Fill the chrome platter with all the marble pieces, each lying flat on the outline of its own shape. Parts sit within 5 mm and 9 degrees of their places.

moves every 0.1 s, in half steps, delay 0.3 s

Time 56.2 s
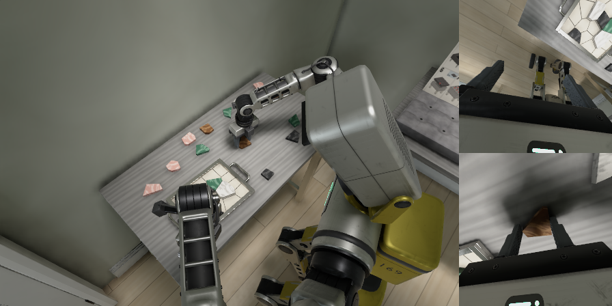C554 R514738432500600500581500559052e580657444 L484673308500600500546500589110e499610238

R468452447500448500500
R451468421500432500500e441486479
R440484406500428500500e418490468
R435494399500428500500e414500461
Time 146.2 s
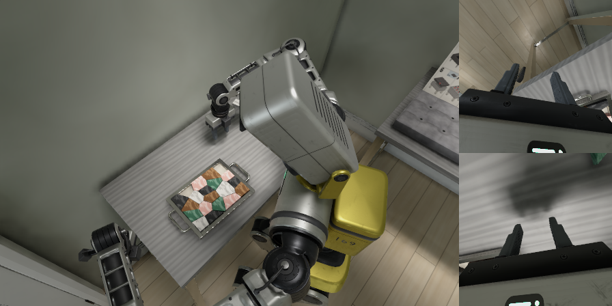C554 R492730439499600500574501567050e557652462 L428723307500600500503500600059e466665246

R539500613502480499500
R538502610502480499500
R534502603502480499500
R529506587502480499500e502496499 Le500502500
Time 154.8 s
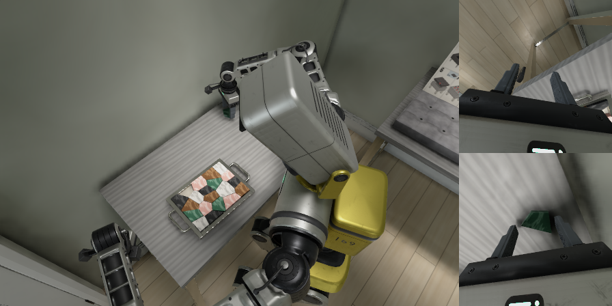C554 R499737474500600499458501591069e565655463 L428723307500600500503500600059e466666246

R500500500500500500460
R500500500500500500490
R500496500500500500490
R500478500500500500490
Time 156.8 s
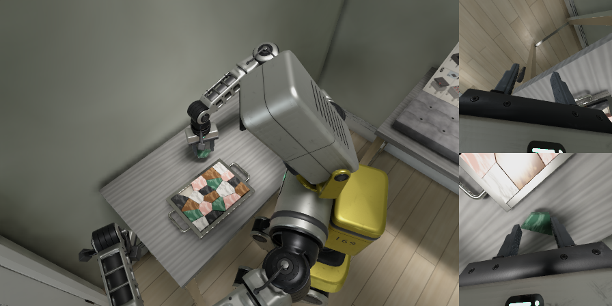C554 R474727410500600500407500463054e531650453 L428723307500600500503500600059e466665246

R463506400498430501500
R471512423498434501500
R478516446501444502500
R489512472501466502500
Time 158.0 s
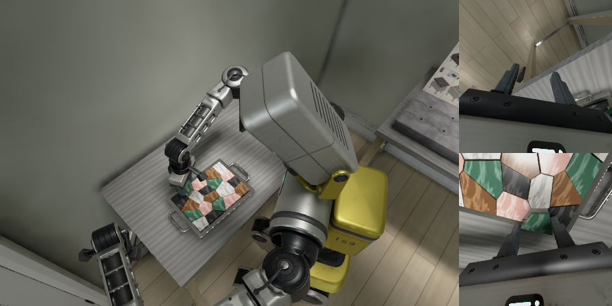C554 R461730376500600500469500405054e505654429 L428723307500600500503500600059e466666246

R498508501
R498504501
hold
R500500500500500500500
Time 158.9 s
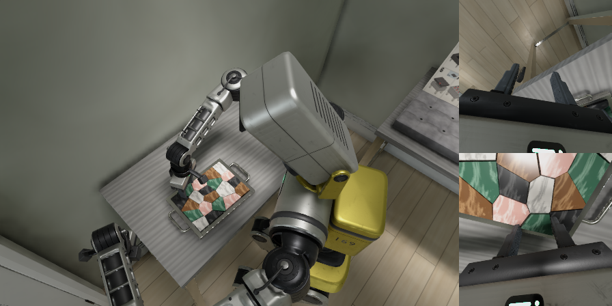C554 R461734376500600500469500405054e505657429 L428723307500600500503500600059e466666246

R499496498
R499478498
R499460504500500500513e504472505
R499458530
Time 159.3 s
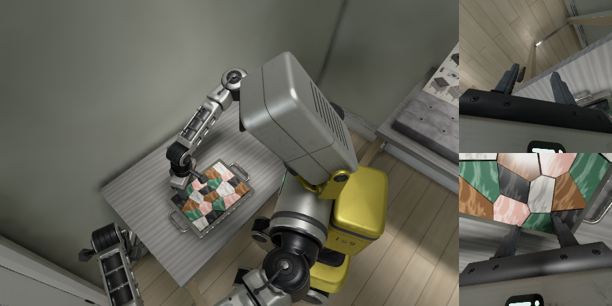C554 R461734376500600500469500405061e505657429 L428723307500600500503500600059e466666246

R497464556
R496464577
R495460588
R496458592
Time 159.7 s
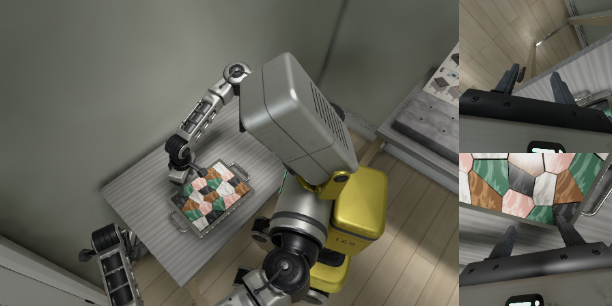C554 R461727380500600500469500405074e506652431 L428723307500600500503500600059e466666246

R497460587e540480539
R496468571e530478526
R497478549e520486517
R500488525
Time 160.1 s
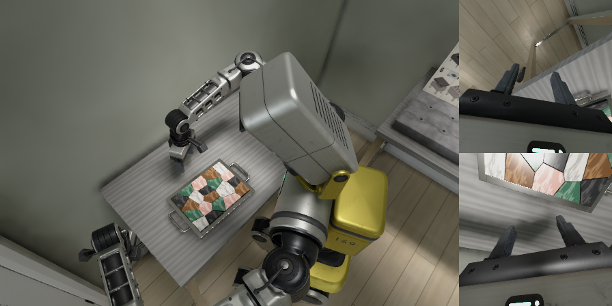C554 R460718398500600500469500405074e515649441 L428723307500600500503500600059e466666246

hold
hold
hold
hold
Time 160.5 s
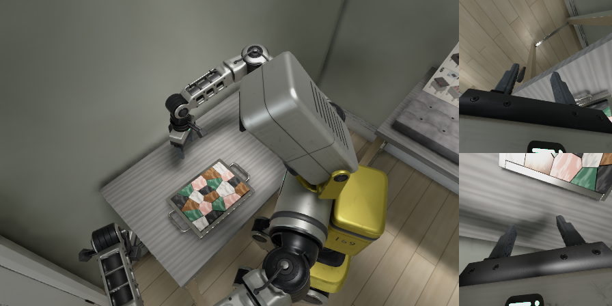C554 R460714407500600500469500405074e520646445 L428723307500600500503500600059e466666246

hold
hold
hold
hold
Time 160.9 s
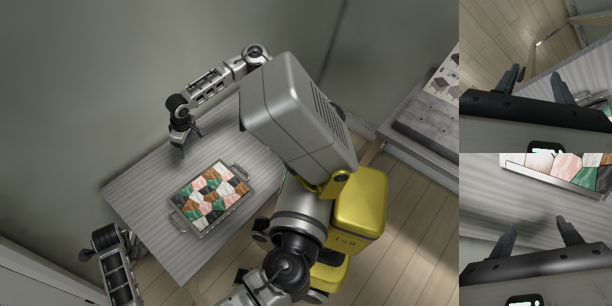C554 R460714407500600500469500405074e520646445 L428723307500600500503500600059e466666246

hold
hold
hold
hold
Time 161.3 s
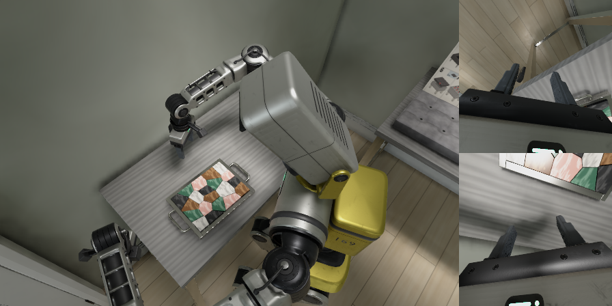C554 R460714407500600500469500405074e520646445 L428723307500600500503500600059e466666246

done
